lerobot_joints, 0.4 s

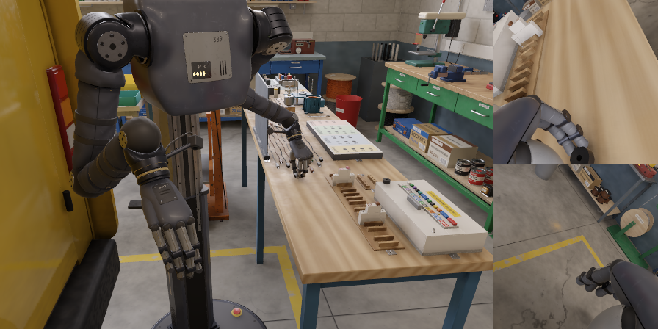R joints -7 14 -2 137 9 -91 11, 404 -232 242, 0 0 -100, 100 0 0, 96, tips 15 -12 123, 21 106 124, 4 106 125, -13 107 122, -28 104 102. L joints -53 2 60 78 95 -66 -108, -59 484 19, -1 0 -100, -99 16 1, 18, tips 15 -29 124, 23 -62 125, 6 -62 125, -10 -41 58, -21 -40 52. Torso joints 934. Base. Camera 926 -438 664, -75 51 -41, 56 83 0
{"right_j1.pos": -7.4, "right_j2.pos": 14.2, "right_j3.pos": -1.7, "right_j4.pos": 136.7, "right_j5.pos": 8.8, "right_j6.pos": -91.2, "right_j7.pos": 11.4, "right_grip.pos": 100, "right_thumb_x.pos": 14.9, "right_thumb_y.pos": -12.1, "right_thumb_z.pos": 123.0, "right_index_x.pos": 21.1, "right_index_y.pos": 105.7, "right_index_z.pos": 124.2, "right_middle_x.pos": 4.0, "right_middle_y.pos": 106.3, "right_middle_z.pos": 125.3, "right_ring_x.pos": -12.5, "right_ring_y.pos": 106.7, "right_ring_z.pos": 121.6, "right_little_x.pos": -28.2, "right_little_y.pos": 104.4, "right_little_z.pos": 102.2, "left_j1.pos": -53.1, "left_j2.pos": 1.8, "left_j3.pos": 60.3, "left_j4.pos": 78.0, "left_j5.pos": 95.0, "left_j6.pos": -66.2, "left_j7.pos": -108.4, "left_grip.pos": 19, "left_thumb_x.pos": 15.3, "left_thumb_y.pos": -28.7, "left_thumb_z.pos": 123.8, "left_index_x.pos": 23.4, "left_index_y.pos": -61.5, "left_index_z.pos": 124.9, "left_middle_x.pos": 6.3, "left_middle_y.pos": -61.8, "left_middle_z.pos": 125.0, "left_ring_x.pos": -9.6, "left_ring_y.pos": -40.8, "left_ring_z.pos": 57.7, "left_little_x.pos": -21.4, "left_little_y.pos": -40.4, "left_little_z.pos": 52.2, "t1.pos": 933.6, "forward.pos": 0.0, "left.pos": 0.0, "turn_left.pos": 0.0}

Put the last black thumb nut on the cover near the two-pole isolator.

{"right_j1.pos": -7.3, "right_j2.pos": 14.1, "right_j3.pos": -1.9, "right_j4.pos": 136.5, "right_j5.pos": 8.7, "right_j6.pos": -91.2, "right_j7.pos": 11.5, "right_grip.pos": 100, "right_thumb_x.pos": 14.9, "right_thumb_y.pos": -12.0, "right_thumb_z.pos": 123.1, "right_index_x.pos": 21.1, "right_index_y.pos": 105.6, "right_index_z.pos": 124.3, "right_middle_x.pos": 3.9, "right_middle_y.pos": 106.3, "right_middle_z.pos": 125.3, "right_ring_x.pos": -12.6, "right_ring_y.pos": 106.7, "right_ring_z.pos": 121.6, "right_little_x.pos": -28.2, "right_little_y.pos": 104.3, "right_little_z.pos": 102.2, "left_j1.pos": -54.1, "left_j2.pos": -1.0, "left_j3.pos": 59.3, "left_j4.pos": 92.0, "left_j5.pos": 89.7, "left_j6.pos": -60.3, "left_j7.pos": -90.4, "left_grip.pos": 3, "left_thumb_x.pos": 16.2, "left_thumb_y.pos": -41.7, "left_thumb_z.pos": 120.0, "left_index_x.pos": 22.4, "left_index_y.pos": -55.8, "left_index_z.pos": 123.0, "left_middle_x.pos": 6.1, "left_middle_y.pos": -55.0, "left_middle_z.pos": 122.1, "left_ring_x.pos": -10.6, "left_ring_y.pos": -41.7, "left_ring_z.pos": 55.9, "left_little_x.pos": -21.2, "left_little_y.pos": -40.9, "left_little_z.pos": 51.7, "t1.pos": 933.6, "forward.pos": 0.0, "left.pos": 0.0, "turn_left.pos": 0.0}
